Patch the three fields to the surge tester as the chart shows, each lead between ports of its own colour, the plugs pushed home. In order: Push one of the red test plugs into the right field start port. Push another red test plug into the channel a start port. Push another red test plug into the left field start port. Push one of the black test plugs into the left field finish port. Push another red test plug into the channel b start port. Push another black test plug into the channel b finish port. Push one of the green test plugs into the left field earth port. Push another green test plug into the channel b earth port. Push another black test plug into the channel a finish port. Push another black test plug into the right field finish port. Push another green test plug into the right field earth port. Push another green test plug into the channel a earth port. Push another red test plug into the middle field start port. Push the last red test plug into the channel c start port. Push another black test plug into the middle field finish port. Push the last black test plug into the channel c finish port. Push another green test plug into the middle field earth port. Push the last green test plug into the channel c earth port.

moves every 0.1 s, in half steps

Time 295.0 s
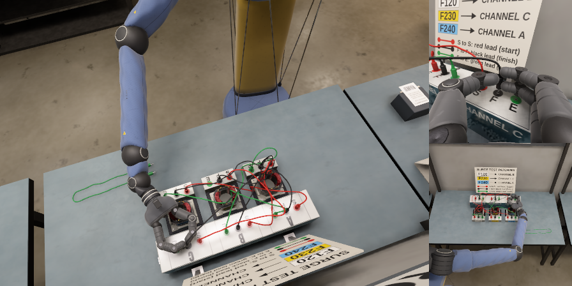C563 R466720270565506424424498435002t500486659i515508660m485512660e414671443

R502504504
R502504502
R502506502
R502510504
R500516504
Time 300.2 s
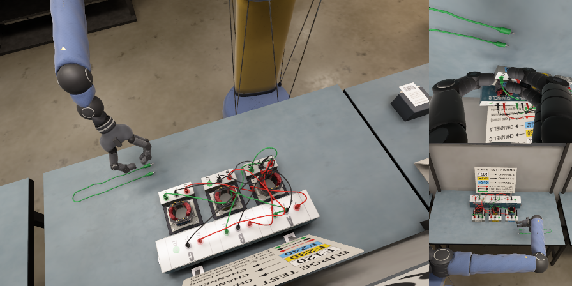C563 R418724340535587465578494563021t500478659i515521660m485520660e374611473

R489548541498416552500
R491548531502414548500
R494550522506416545500
R499552514509422539500
R503548506511436531500e542512423
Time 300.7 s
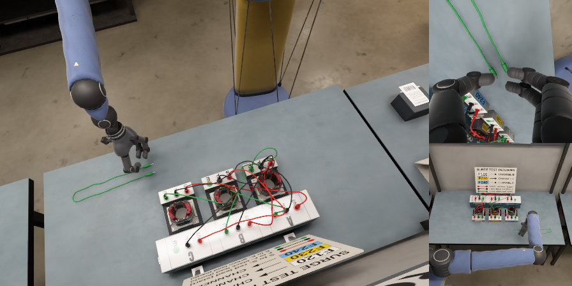C563 R414737348517597484516513598021t500478659i515521660m485520660e380613460

R504538502510454523500e540510429
R504520500507474515500
R504508504
hold
R502496502500500502500
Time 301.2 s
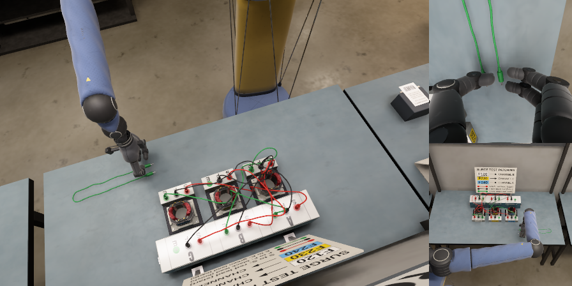C563 R414745349506600494484507599021t500478659i515521660m485520660e385614452

hold
hold
hold
R502510500498500500500
R502522500496502500500t500502499i500498499m500498499
